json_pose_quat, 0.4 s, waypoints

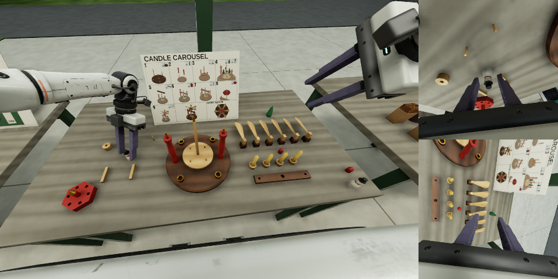R 436 -306 294, 55 6 -83, 83 -2 55, 50. L 472 282 40, -44 25 -87, -49 -87 -1, 48. Base. Head -6 52. Camera 145 -7 499, 62 -6 -78, -10 -100 0
{"right": {"position": [0.436, -0.306, 0.294], "rotation": [0.183, 0.677, 0.676, 0.226], "gripper": 0.050}, "left": {"position": [0.472, 0.282, 0.040], "rotation": [0.068, -0.935, 0.241, 0.250], "gripper": 0.048}, "base": [0.000, 0.000, 0.000], "head": [-0.098, 0.900]}

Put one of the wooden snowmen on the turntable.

{"right": {"position": [0.436, -0.306, 0.293]}, "left": {"position": [0.472, 0.282, 0.021], "gripper": 0.008}}
